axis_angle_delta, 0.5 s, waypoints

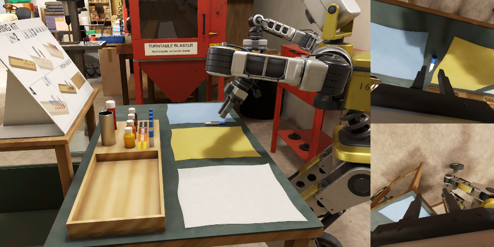R 376 -345 163, -5 20 -98, -97 -25 0, 51. L 398 68 50, 46 25 -85, -48 88 0, 30. Base. Camera 75 1131 453, 38 -84 -37, -91 -41 -1

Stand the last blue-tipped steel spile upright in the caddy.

left position: 1.9 0.9 -3.3; rotation: -0.02 -0.04 1.00 0.5; gripper: 2.7
base: 0.0 0.0 0.0
